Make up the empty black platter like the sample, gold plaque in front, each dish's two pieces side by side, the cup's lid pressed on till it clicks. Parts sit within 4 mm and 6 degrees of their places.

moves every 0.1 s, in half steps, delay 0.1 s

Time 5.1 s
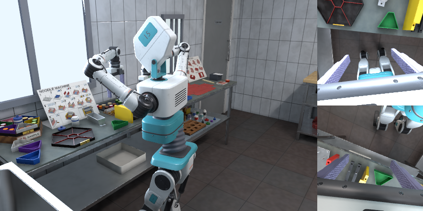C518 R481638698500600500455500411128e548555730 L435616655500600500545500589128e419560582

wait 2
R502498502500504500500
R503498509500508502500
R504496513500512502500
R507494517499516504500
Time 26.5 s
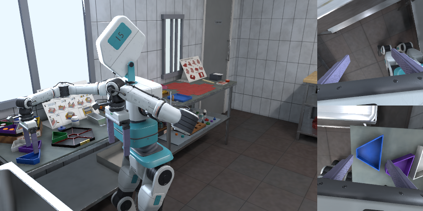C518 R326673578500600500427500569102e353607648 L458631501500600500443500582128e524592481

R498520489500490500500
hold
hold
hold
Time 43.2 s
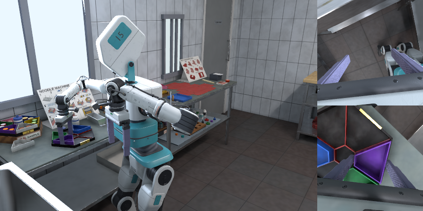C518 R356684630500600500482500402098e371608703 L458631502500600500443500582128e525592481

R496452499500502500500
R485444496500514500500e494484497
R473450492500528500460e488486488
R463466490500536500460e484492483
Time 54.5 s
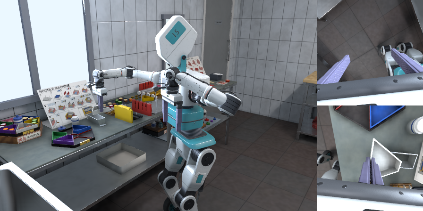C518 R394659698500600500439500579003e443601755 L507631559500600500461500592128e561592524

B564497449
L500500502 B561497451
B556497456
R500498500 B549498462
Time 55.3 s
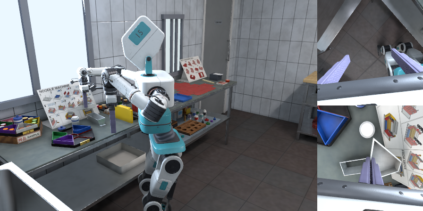C518 R364659721500600500460500592003e426601763 L440631559500600500485500599128e490592512

hold
hold
hold
hold
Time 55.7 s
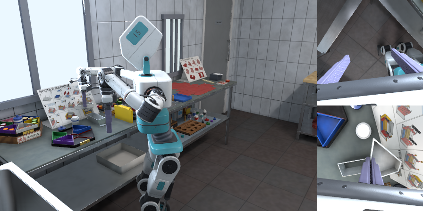C518 R364659722500600500461500592003e426601763 L439631560500600500485500599128e490592512

hold
hold
R505500479500496500500
R510504451500494500500
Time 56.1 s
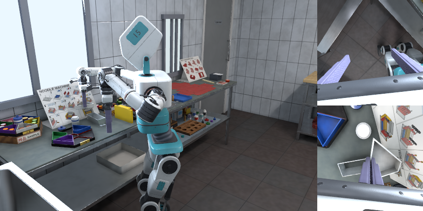C518 R364659721500600500460500592003e425601763 L439631560500600500485500599128e489592512

R515506421500490500500
R520506402500486500500
R523508392500484500500
R521508392500484500500
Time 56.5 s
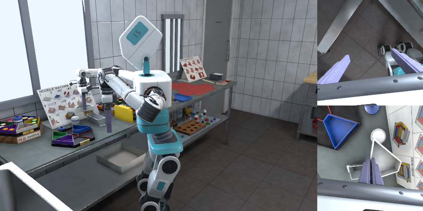C518 R368661703500600500452500588003e419602756 L439631560500600500485500599128e489592512

R521508392500484500500
R522508390498484500500e461498439
R522508390498486500500e464496435
R521508394500486500500e463498425
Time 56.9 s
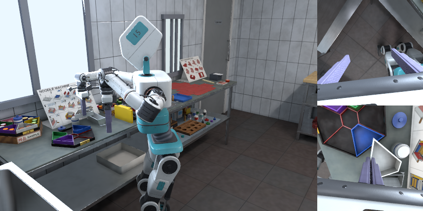C518 R373663679500600500442500582003e410602742 L438631560500600500485500599128e489592512

R521508392500484502500e468502424
R521506392498484502500e472500421
R521508392498486500500
R523512394500486500500
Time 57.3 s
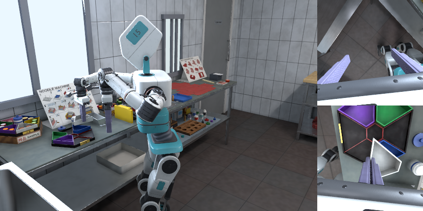C518 R378665656500600500433500574003e404602723 L439631560500600500485500599128e489592512

R521518394500484502500
R520524400500486502500
R516530426498490500500
R509532455498494500500
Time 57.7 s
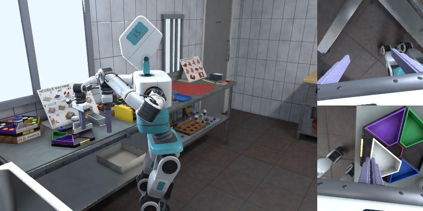C518 R383669633500600500426500567003e402604705 L439631560500600500485500599128e489592512

R503520482
R501506496500498502500
R500498500
R500498500500500500500
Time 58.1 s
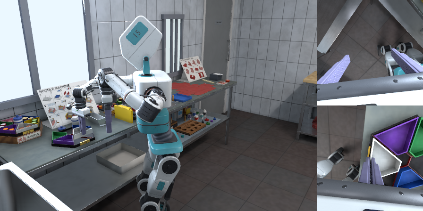C518 R384673630500600500424500565003e402606703 L438631560500600500485500599128e489592512

hold
R500502500
R500518500
R500538500
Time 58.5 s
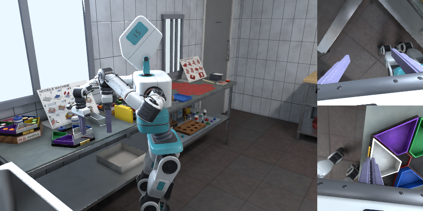C518 R383674629500600500424500565003e402607702 L439631560500600500485500599128e489592512

R500548500
R502544500
R500528500
R500512502500500500511
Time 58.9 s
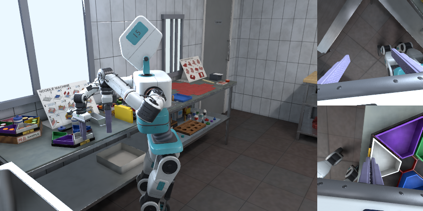C518 R384683629500600500424500565003e402611702 L438631560500600500485500599128e489592512

hold
hold
hold
R500500500
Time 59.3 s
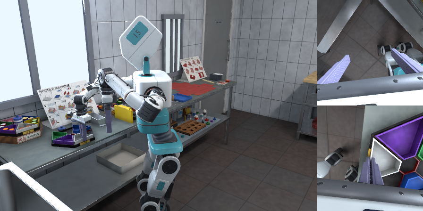C518 R384684630500600500424500565012e402611702 L439631560500600500485500599128e489592512

hold
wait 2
R500478500
R499454504
R502434525
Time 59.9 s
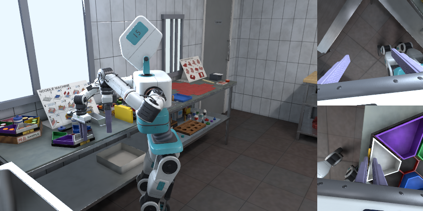C518 R384680630500600500424500565014e402609703 L438631560500600500485500599128e489592512

R506428550500498500528
R508442576
R509466595500498498500
R510484605
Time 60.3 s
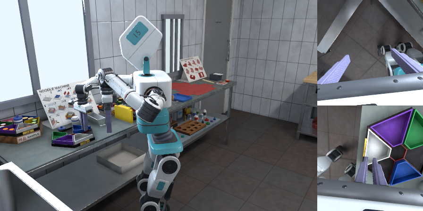C518 R385667642500600499424500565031e403603719 L439631560500600500485500599128e489592512

R512492605500498498500
R512498605
R511500607502496498500
R511502607
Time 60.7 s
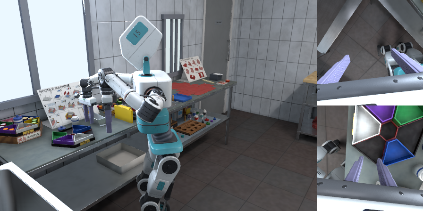C518 R387666666500600499423501563042e409603741 L439631560500600500485500599128e489592512

R511500607502498500500
R511500607502498500500
R511500607e566496581
R511500607500498498500
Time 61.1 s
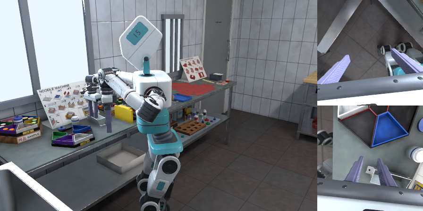C518 R389666689499600500421500562042e422604760 L439631560500600500485500599128e489592512

R511500607500496498500
R511502607
R512500605502498500500
R510500605502498500500
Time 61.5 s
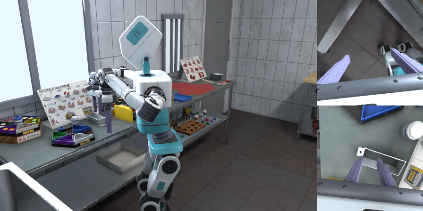C518 R391666713500600499420500560042e439604774 L439631560500600500485500599128e489592512

R509500607
R511500607500498498500
R511500607502496500500
R511500607502496500500
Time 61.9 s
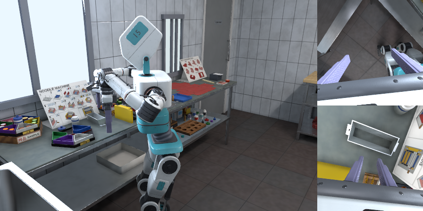C518 R393666736500600499419501559042e456605781 L439631560500600500485500599128e489592512

R512500605
R510500605
R509500607502498500500
R511500607502496500500
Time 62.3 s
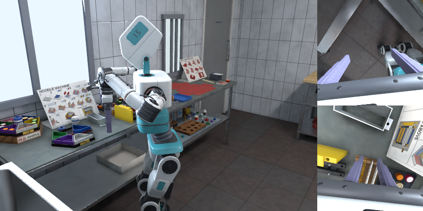C518 R395666760500600500418500558042e468605784 L439631560500600500485500599128e489592512

R511502607
R512506605500498500500e522504503
R510512605e514504502
R508526601502498500500e508502503
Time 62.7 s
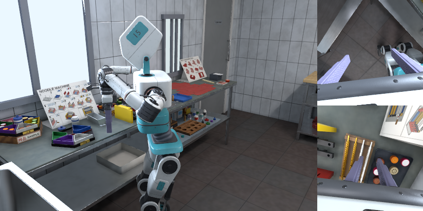C518 R398667783500600499417501556042e473605785 L439631560500600500485500599128e489592512

R508540588502496500500e502500502
R507546560e500502502
R503544531
R500526510
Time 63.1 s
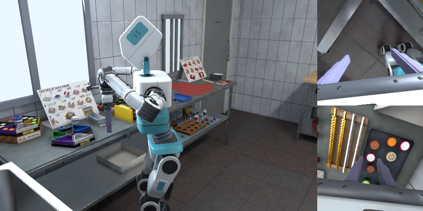C518 R399675800500600499416501554042e473605785 L439631560500600500485500599128e489592512

R500508502502500500500
hold
hold
R501518496
